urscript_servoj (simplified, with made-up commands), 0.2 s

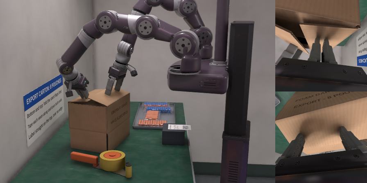R joints -26 28 33 98 -59 10 88, 459 -35 263, 32 -2 -95, 8 100 1, 94. L joints 5 67 5 69 -130 -60 48, 557 80 258, -5 -67 -74, 100 -7 0, 10. Torso joints 863. Base. Camera -191 1525 658, 31 -92 -23, -95 -32 0
right: servoj([-0.4486, 0.4893, 0.5711, 1.7023, -1.0384, 0.1780, 1.5360])
right: rq_move(1)
left: servoj([0.0798, 1.1608, 0.0787, 1.1972, -2.2724, -1.0513, 0.8332])
left: rq_move(227)
set_torso([0.863])
set_base([0.000, 0.000, 0.0000])

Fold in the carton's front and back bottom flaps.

right: servoj([-0.4456, 0.4581, 0.3789, 1.8886, -0.8695, 0.2016, 1.3608])
left: servoj([0.0818, 1.0481, 0.0652, 1.2605, -2.3042, -1.0861, 0.8860])
left: rq_move(159)
set_base([0.000, 0.000, -0.0001])
